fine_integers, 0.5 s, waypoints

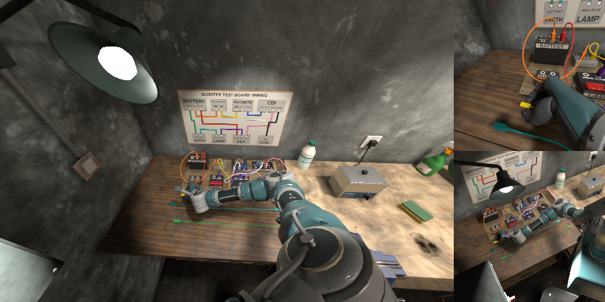R 607 -167 15, 45 42 -79, 69 -72 0, 5, tips 15 32 125, 15 61 126, 6 44 74, -10 40 66, -21 40 60. Base. Camera 118 -57 718, 58 -47 -66, -63 -77 0
60702,-16697,1466,-25638,-10273,-8903,476,1530,3243,12460,1544,6053,12572,640,4385,7425,-973,4002,6610,-2100,3953,5952,0,0,0

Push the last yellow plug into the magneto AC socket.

60730,-16743,1692,-25595,-10257,-8935,379,1530,3343,12460,1516,6031,12506,637,4386,7427,-980,4002,6580,-2074,3956,5965,11,1,-3
